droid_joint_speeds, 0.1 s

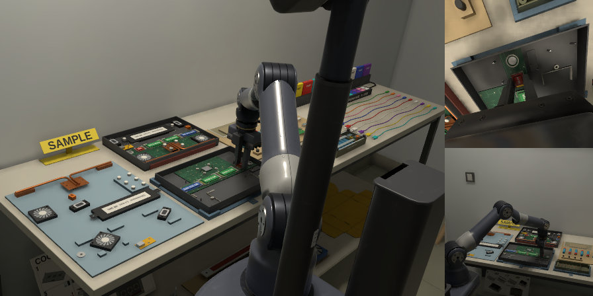R joints 40 63 50 0 67 -131, 525 -394 37, 0 0 -100, -100 -1 0, 21. Torso joints 492. Base. Camera -409 768 809, 59 -67 -44, -71 -70 10

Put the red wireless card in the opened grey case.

[-0.01, 0.00, 0.00, 0.00, 0.01, 0.01, 0.68, 0.000, 0.000, 0.000, 0.00]
